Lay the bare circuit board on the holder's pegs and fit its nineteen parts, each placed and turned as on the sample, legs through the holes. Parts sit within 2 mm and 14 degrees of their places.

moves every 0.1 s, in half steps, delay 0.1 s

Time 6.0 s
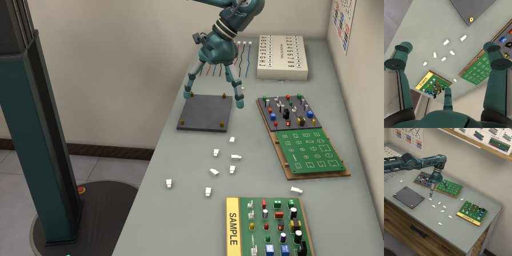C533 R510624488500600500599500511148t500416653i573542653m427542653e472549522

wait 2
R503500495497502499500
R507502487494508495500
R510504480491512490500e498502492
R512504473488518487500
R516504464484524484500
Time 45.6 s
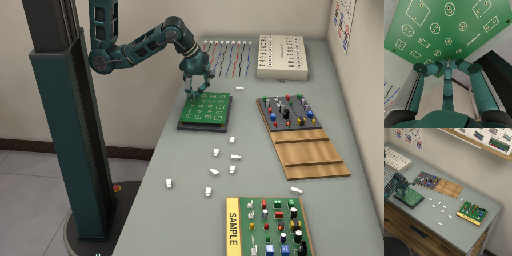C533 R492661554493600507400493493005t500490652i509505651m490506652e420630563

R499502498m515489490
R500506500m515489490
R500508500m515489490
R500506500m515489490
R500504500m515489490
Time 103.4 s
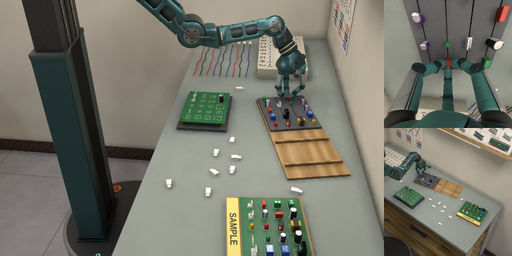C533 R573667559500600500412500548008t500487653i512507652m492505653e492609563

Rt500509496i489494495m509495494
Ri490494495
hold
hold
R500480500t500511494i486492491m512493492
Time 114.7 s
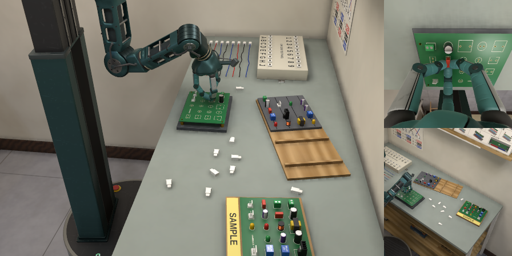C533 R506663552507600499437503423003t500489651i510506651m494503651e434631560

R500506500t499513493i482493489m508494495
R498508501t499513493i482493489m508494495
R498510501t499513493i482493489m508494495
Rt499513493i482493489m508494495
R500500500t499513493i482493490m508494495
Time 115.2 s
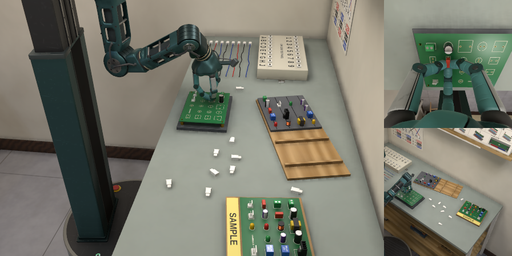C533 R506663552507600499437504423002t500490651i510506651m494503651e433631560

Rt499513493i482493490m508494495
Rt499513493i482493490m508494495
Rt499513493i482493489m508494495
Rt499513493i482493489m508494495
Rt499513493i482493489m508494495
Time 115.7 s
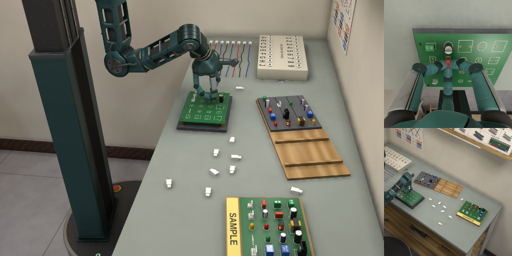C533 R506663552507600499437503423003t500490651i510506651m494503651e434631560

Rt499513493i482493489m508494495
R500498500t499513493i482493489m508494495
R500496500t499513493i482493489m508494495
R500496500505500496500t499513493i482493489m508494495
R498498501506500495500t499513493i482493489m508494495
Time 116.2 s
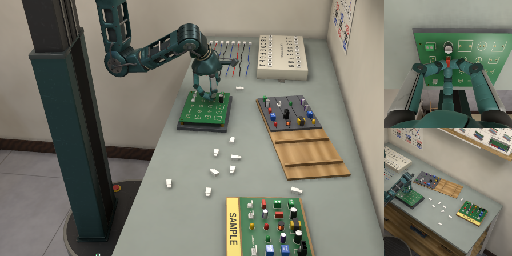C533 R506662552507600499437504423003t500490651i510506651m494503651e434631560

R497502499t499513493i482493489m509494495
R497504499502500499500t499513493i482493489m509494495
R500506500t499513493i482493490m509494495
R500508500t499513493i482493489m509494494
Rt499513493i482493489m509494494
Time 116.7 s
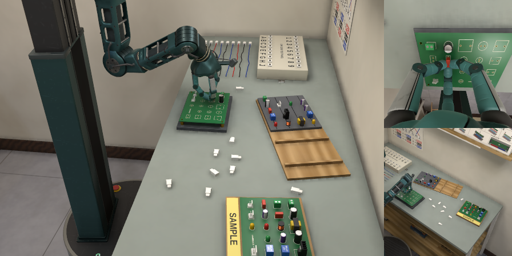C533 R506663552509600502437507423003t500489651i510506651m494503651e433631561

R500504500t499513493i482493489m509494494
R501504502t499513493i482493489m508494494
R501506502t499513493i482493489m508494494
R500504500t499513492i482493489m508494494
Rt499513493i482493490m508494495
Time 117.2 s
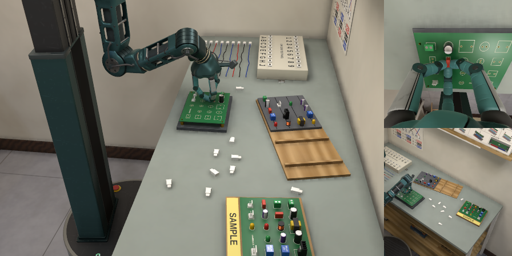C533 R506664552509600502437507423003t500490651i510506651m494503651e432631561

Rt499513493i482493489m508494495
Rt499513493i482493489m508494495
Rt499508496i489496494m505496497
Rt500501499i498499499m501499499
Rt500499500i501500500m499500500
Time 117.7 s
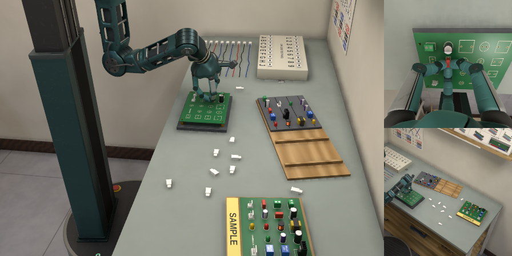C533 R506664552509600502437508423003t500489652i510506651m494503651e432631561

Rt500499500i501501500m499501500
Rt500498500i501501500m498501500
Ri502501500m498501500
Rt500498499m497501500
Ri502501500
hold
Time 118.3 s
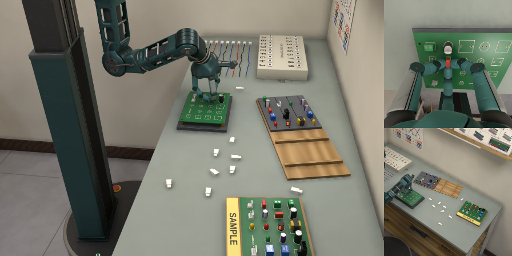C533 R506664552509600502437507423008t500486652i512507651m493504651e432631561

Rt500501501m498501501
Rt500501501i502501501m498501501
Rt500501500
R500498500t500499500i503502501m496502501
R500494500
R502488499t500497500i504502501m493504501
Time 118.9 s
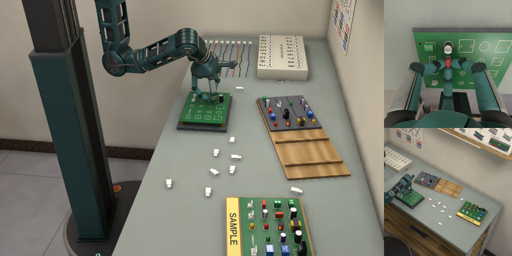C533 R505664552509600502437507423013t500485652i515509651m489506651e432631561

R502482499t500496501i501501501
R500474500m496502501
R498466501m498501501
R511460495t500495500i504502500m495503501
R536462483501504502500t500495500
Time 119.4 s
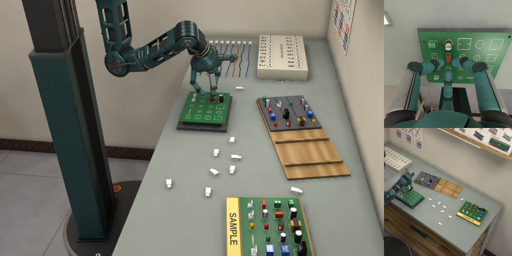C533 R506658552509600502437507423021t500482653i516509652m484509652e434631560

R563470469499508503500
R584482459500510504500
R595490454500512504500
R601494451500512504500
R599496452499512503500
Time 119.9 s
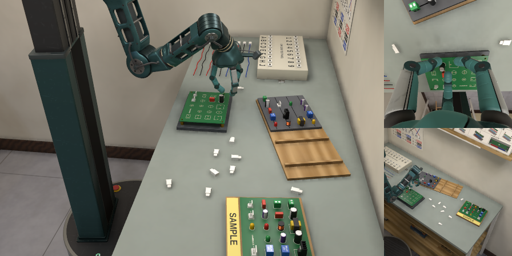C533 R527652542505600502430505429030t500477652i520512652m480512653e458627550

R599498452499512503500
R597500453499512503500
R599502452498512501500
R599506452498512501500
R597508453498512501500
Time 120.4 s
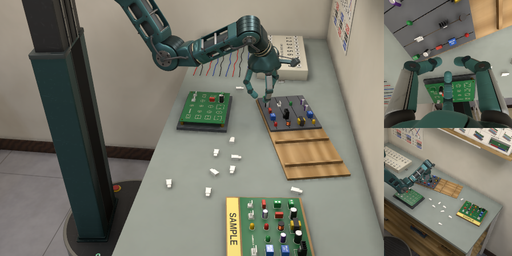C533 R550652530502600501423503436030t500477652i520512652m480512653e476619543

R593510454498512501500
R586514458498512501500
R574516465500510500500
R560520472500506500500
R543524478497504499500
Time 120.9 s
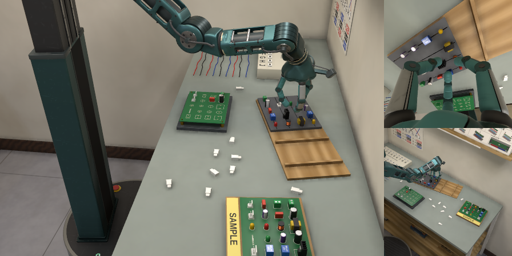C533 R572655520500600501417500444030t500477652i520512652m480512653e495602535

R523526487497504499500
R507524497
R503514501
hold
hold
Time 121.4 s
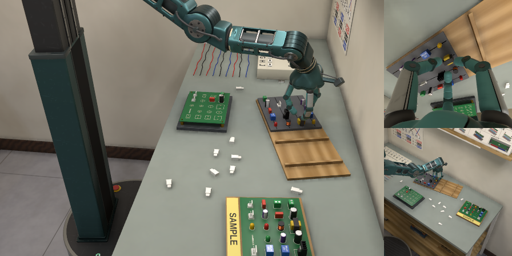C533 R576660518500600500416500445030t500477652i520512652m480512653e501593533

hold
R497510499
R497520497500498500500
R497524499
R502522499
R500518500
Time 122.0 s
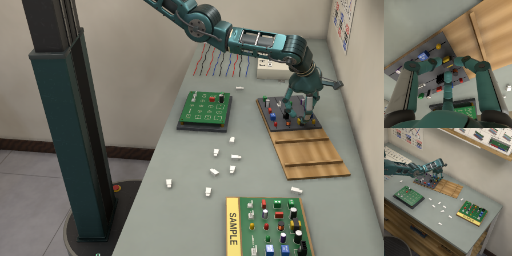C533 R576664517500600500417500445030t500477652i520512652m480512653e502592532

R500510500
hold
hold
hold
Rt500505500i496498500m505497500
hold
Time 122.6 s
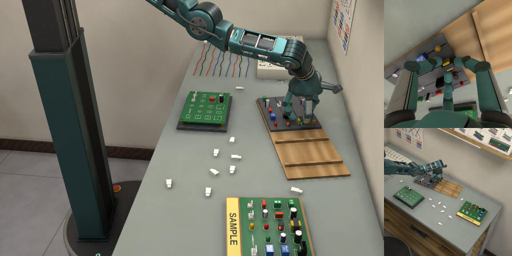C533 R576666517500600500417500445030t500477652i520512652m480512653e502591532

Rt500505500i496498500m505497500
Rt500501499i499499499m502499499
R500502500t500504498i495497497m506497497
Rt500508496i491495495m510494494
Rt500509496i489494495m511494494
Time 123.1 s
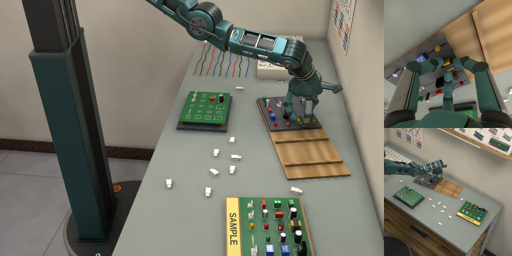C533 R576666517500600500417500445024t500480653i518510652m483510653e502591532

Rm510494495
hold
hold
R500480500t500512495i486492493m514492492
R500458500t500513494i485491492m516491491
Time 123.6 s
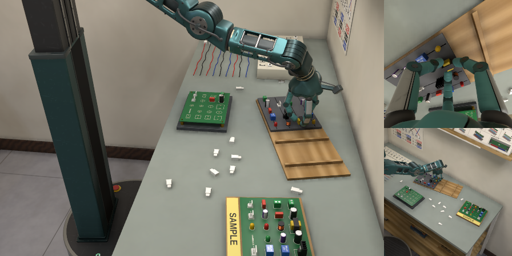C533 R576666517500600500417500445022t500481652i517510652m484509652e502591532

R495438503i485491492
R483430506500502500500i485491492
R458442515500504500500
R433462527501508502500i485491492
R414478533501510502500
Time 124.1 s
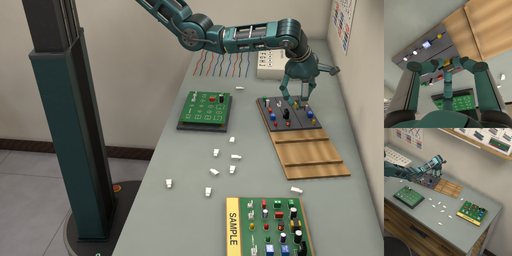C533 R570651519500600500416500446021t500481652i517510652m484509652e496600534

R405484538500510500500
R398490541500510500500
R396494542501510502500
R398498541501512502500
R398502541501512502500
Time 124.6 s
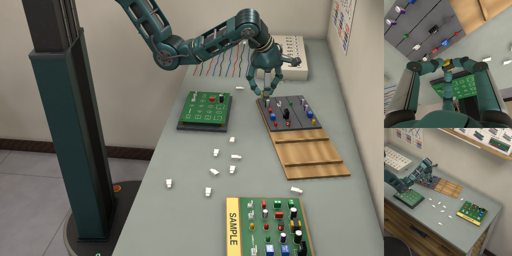C533 R545648529501600500411501454021t500481652i517510652m484509652e476619543

R399504543501510502500
R400506542501510502500
R405512538501510502500
R416518532501510502500
R440530523
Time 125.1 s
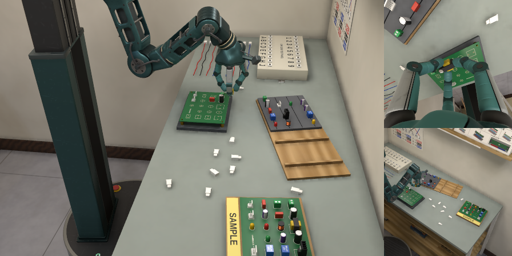C533 R520650539501600500407501463021t500481652i517510652m484509652e454629552

R471544513
R493548503501500502500
R502540499
R502524499
R500510500
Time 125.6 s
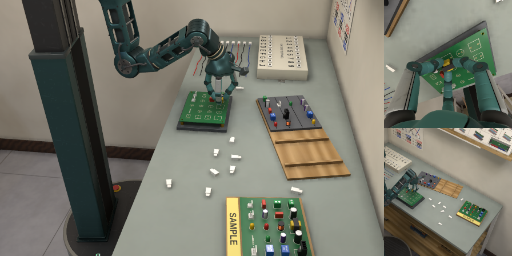C533 R514659542500600500406500465021t500481652i517510652m484509652e442631557

hold
hold
hold
R503500501
hold
R501502502
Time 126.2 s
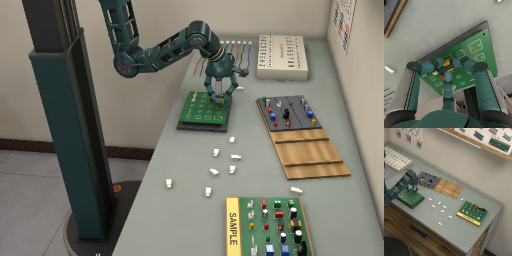C533 R514660542500600500406500465021t500481652i517510652m484509652e442631557

R500504500i486490492m515490492
R500506500i486490492m515490492
R500508500i486490492m515490492
Ri486490492m515490492
R500504500i486490492m515490492
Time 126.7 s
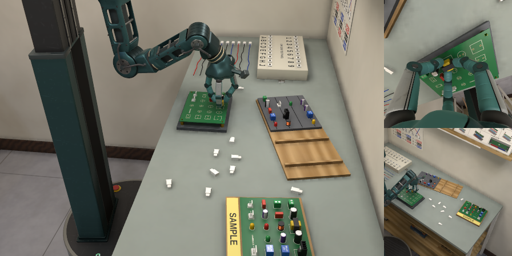C533 R514662542500600500406500465021t500481652i517510652m484509652e441631557

R500504500i486490492m515490492
R500506500i486490492m515490492
Ri486490492m515490491
Ri486490492m515490491
Ri486490492m515490491
Rt500513494i486490492m515490492
